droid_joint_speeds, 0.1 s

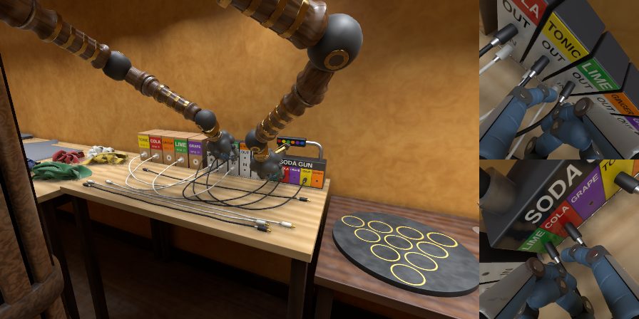R joints 53 73 -132 94 3 -42 -80, 763 -321 47, 70 -1 -72, -72 0 -70, 0, tips 0 21 148, 17 0 178, 0 -24 105, -17 0 179. L joints 6 70 -116 83 22 -68 -73, 762 -112 106, 70 0 -72, 72 0 70, 0, tips 0 -21 146, 17 0 179, 0 25 105, -18 0 179. Torso joints 524. Base. Camera -224 -607 429, 87 39 -29, 41 -91 1

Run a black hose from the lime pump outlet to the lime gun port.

[0.16, 0.25, 0.00, 0.53, 0.10, -0.25, -0.01, 1.00, 0.000, -0.004, -0.029, 0.000, 0.000, 0.000, 0.000, 0.000, 0.000, 0.000, 0.000, 0.000, 0.10, 0.13, 0.03, 0.41, 0.05, -0.28, 0.04, 1.00, 0.000, 0.000, 0.000, 0.000, 0.000, 0.000, 0.000, 0.000, 0.000, 0.000, 0.000, 0.000, -0.003, 0.000, 0.000, 0.00]
